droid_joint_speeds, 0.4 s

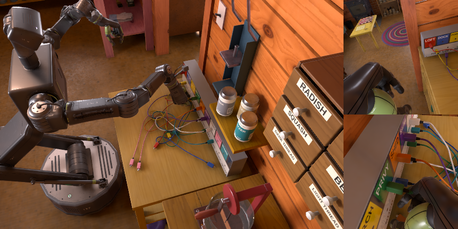R joints 90 8 -103 56 -119 80 -17, 690 -99 57, 58 24 -78, -4 -95 -32, 12, tips 15 28 124, 15 67 126, 6 44 74, -10 40 66, -22 39 59. L joints 74 66 -36 135 79 -97 82, 391 217 253, 9 -37 -93, -97 -24 0, 12, tips 15 -27 124, 15 -66 125, 6 -43 74, -10 -40 66, -21 -40 59. Torso joints 283. Base. Camera 321 -982 1125, 18 59 -78, 96 -28 1

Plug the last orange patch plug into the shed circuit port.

[-0.03, -0.28, -0.26, -0.07, -0.17, 0.33, 0.09, 0.85, 0.000, 0.000, 0.000, 0.004, -0.001, -0.001, 0.000, 0.000, 0.000, 0.000, 0.000, 0.000, 0.000, 0.000, 0.000, 0.00, 0.00, 0.00, 0.00, 0.00, 0.00, 0.00, 0.88, 0.000, 0.000, 0.000, 0.000, 0.000, 0.000, 0.000, 0.000, 0.000, 0.000, 0.000, 0.000, 0.000, 0.000, 0.000, 0.000, 0.000, 0.000, 0.000]
